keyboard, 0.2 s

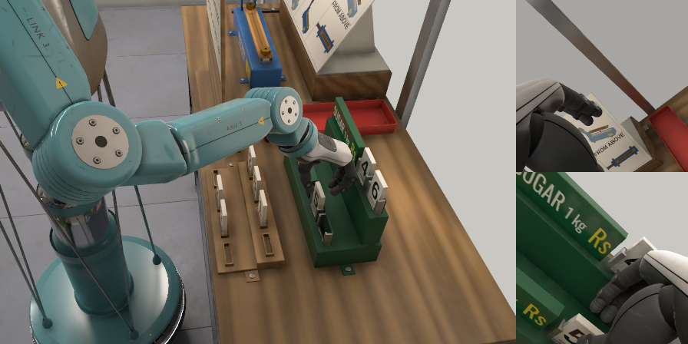R 143 617 581, 2 100 2, 99 -2 16, 27, tips 15 26 125, 21 68 126, 4 68 126. L 37 240 903, 0 100 0, -97 0 -25, 96, tips 15 12 123, 21 -106 124, 4 -106 125. Base. Camera 737, 3 71 70, 100 -5 0

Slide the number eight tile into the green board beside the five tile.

R> a19 r16 w10 x1
